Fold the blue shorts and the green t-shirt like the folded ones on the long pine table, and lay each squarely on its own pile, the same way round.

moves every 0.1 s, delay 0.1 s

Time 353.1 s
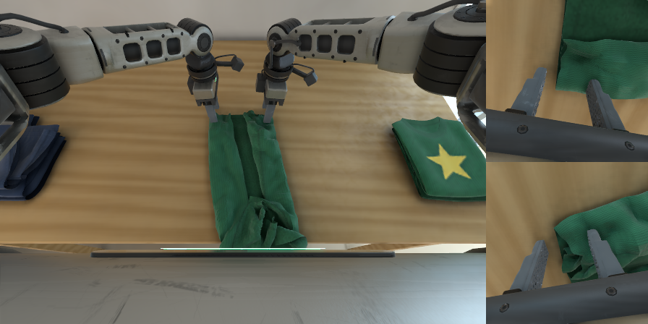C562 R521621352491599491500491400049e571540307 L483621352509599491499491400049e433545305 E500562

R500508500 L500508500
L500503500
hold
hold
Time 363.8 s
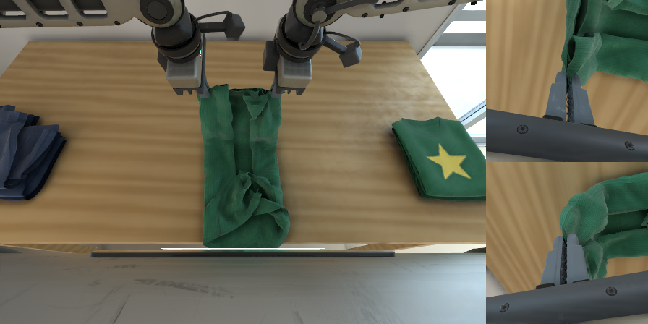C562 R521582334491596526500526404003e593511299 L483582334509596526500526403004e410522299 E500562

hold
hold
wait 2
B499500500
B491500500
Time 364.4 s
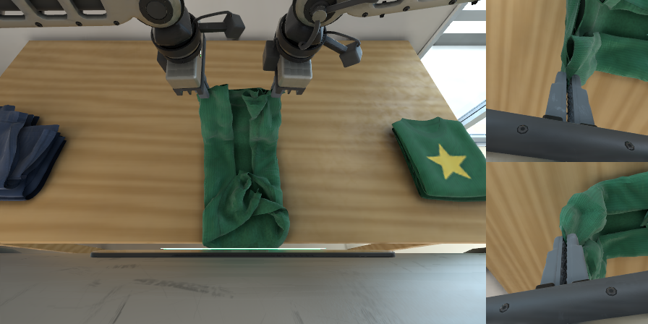C562 R521582334491596526500526403003e593511299 L483582334509596526499526403004e410522298 E500562

B477500500
B461500500
B450500499
B445500499
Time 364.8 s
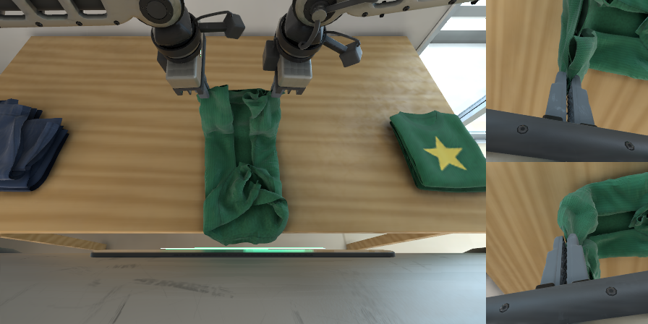C562 R521582334491596525500525403003e593511299 L483582333509596525499525403004e410522298 E500562

B446500500
R500500500 B454500500
B467500500
B484500500
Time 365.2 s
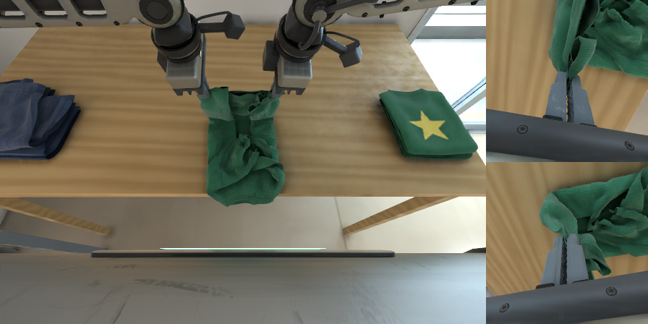C562 R521582334491596526500526403003e593511300 L483582334509596526499526403004e410522299 E500562

hold
hold
hold
hold
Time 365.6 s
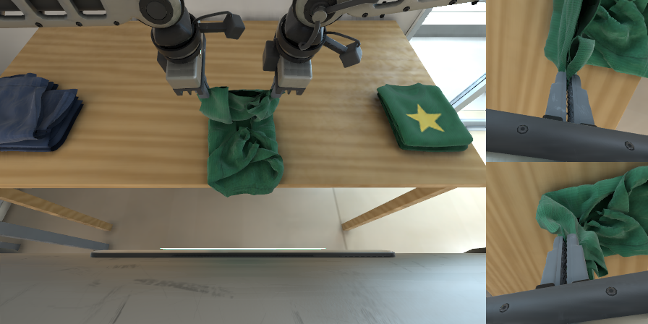C562 R521582334491596526500526403003e593511299 L483582333509596526499526403004e410522298 E500562

hold
hold
hold
hold
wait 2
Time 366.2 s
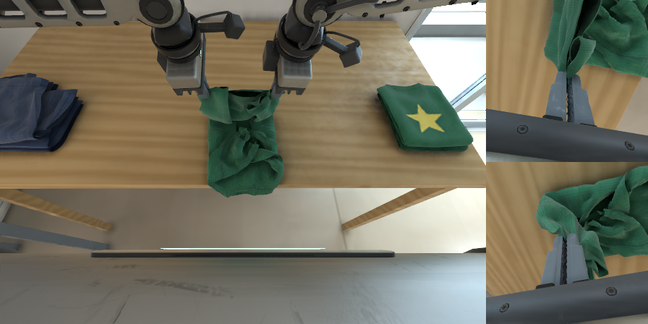C562 R521582334491596526500526403003e593511299 L483582334509596526499526403004e410522298 E500562

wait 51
R501505490502500500500 L501505489503500500500
R502510480505500500500 L502510478505500500500
R502512475506500500500 L502512472506500500500
R502512476506500500500 L502511473506500500500
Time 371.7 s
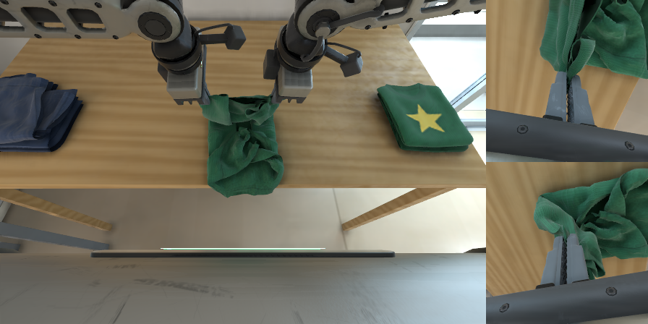C562 R522584330491595529500529404003e594511299 L484584329509595529499529404004e409523298 E500562

R502513477506500500500 L502513474506500500500
R503514478506500500500 L503514475505500500500
R502516479505500500500 L503516476505500500500
R502518480504500499500 L502518478504500500500
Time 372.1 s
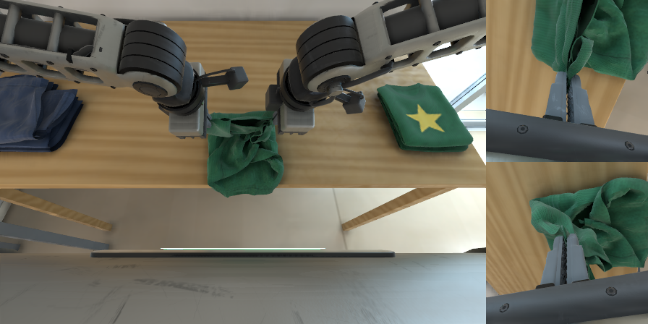C562 R523590320491592538500538407003e595514299 L485589318509592537499537407004e409526298 E500562

R501520480504500500500e493513505 L501521480504500500500
R501522481504500500500 L501522481504500500500
R501524482503500500500 L501524481504500500500e508517503
R501526484503500500500 L501525483504500500500
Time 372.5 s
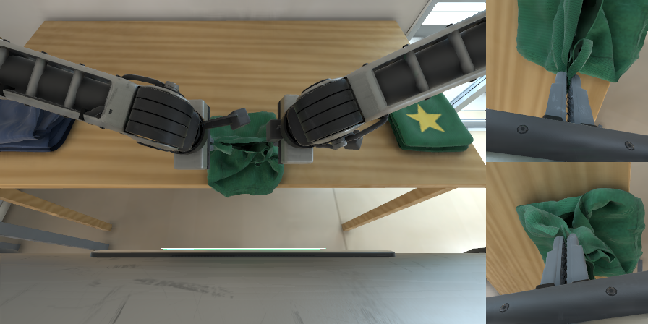C562 R523598312491590543500543410003e593520300 L485598309509590543499543410004e411533299 E500562

R500526486503500500500 L501526485503500500500
R501526487503500500500 L501526486503500500500
R501527488503500500500 L500527487503500500500
R501526489503500500500e490524501 L500526489503500500500
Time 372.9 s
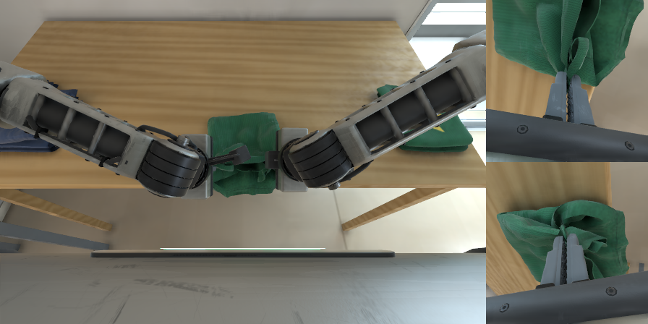C562 R523609305491588547500547412003e590531302 L486609302509588547500548412004e415542299 E500562

R500517494 L500517494
R500506498
hold
hold
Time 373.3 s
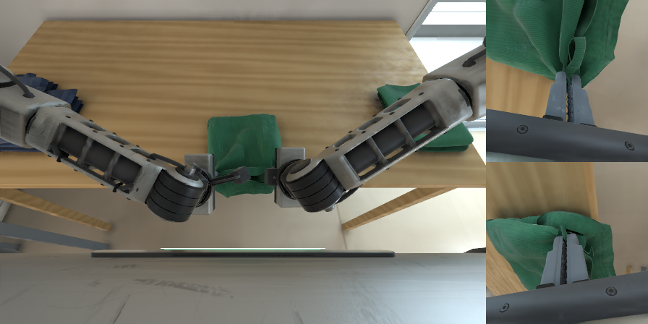C562 R524616303491586550500550413003e587537302 L486616299509586550500550413004e417548298 E500562

hold
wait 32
R500503496 L500503497499500500500
R500507491498500500500 L500507493498500500500
R500508488 L500508491498500500500
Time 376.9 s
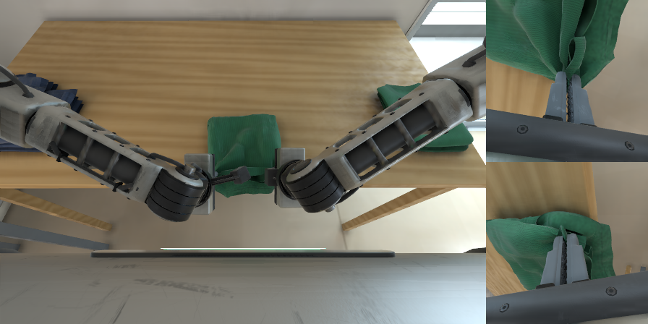C562 R524616302491586550500550413003e587538302 L486616299509587549500549413004e417549298 E500562

R500507490498500500500 L500507492498500500500
R500505493 L500505495
hold
hold
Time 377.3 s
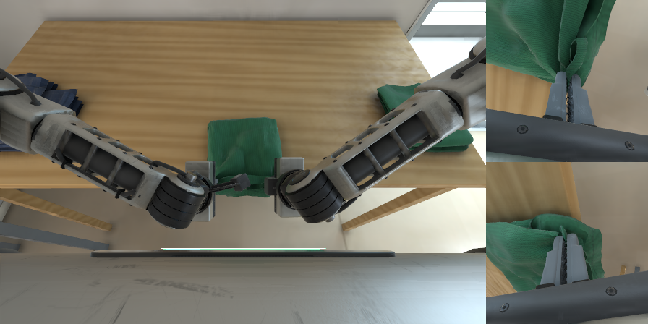C562 R524619298491588547500547412003e587541302 L486619296509588547500547412004e417551297 E500562

hold
hold
hold
R500500501
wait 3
R500499502500500500506 L500499502500500500510
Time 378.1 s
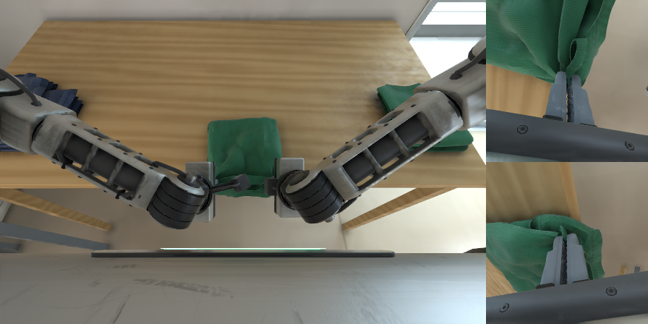C562 R524619298491588547500547412003e587541302 L486619296509588547500547412004e417551297 E500562

R500499504500500500515 L500499504500500500514
R500498505 L500498504
R500498503499500500503 L500498502499500500503
R500497495496500500500 L500498495496500500500
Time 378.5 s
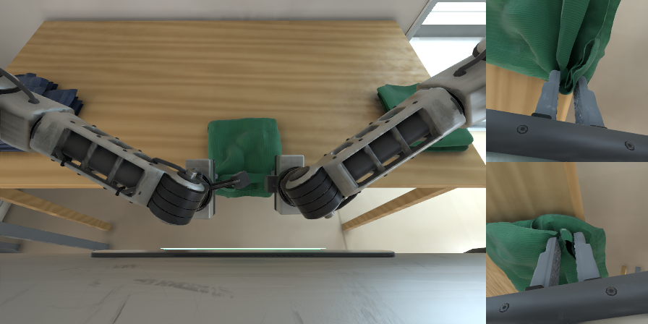C562 R524619299491588547500547412021e587540302 L486619297509588547500547412021e417550298 E500562

R500497487492500500500 L500497488493500500500
R500495482490500500500 L500495484490500500500e498492502
R501492483488500500511 L499491485488500500512
R503481491486500500500 L495480493486500500500
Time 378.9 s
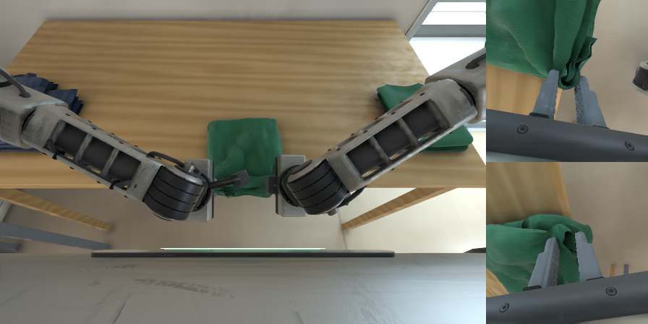C562 R524617294491593536500536407032e588538302 L486617292509593536500536407032e416549298 E500562

R506470501485500500508e516462495 L491471503485500500507
R504468511487500500500 L492468513486500500500
R502472519489500500508 L495472521489500500508
R500476532491500500500 L497476533491500500500
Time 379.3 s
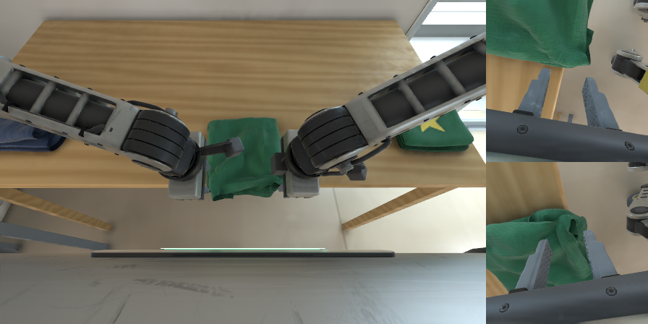C562 R525605296491598517500518402048e594524300 L483605295509598517500517401048e409537297 E500562

R500479543492500500507 L497479543492500500507
R500484549492500500500 L497484548493500500500
R500490550493500500500 L498490549493500500500
R500497548494500500500 L499497548494500500500e513497508
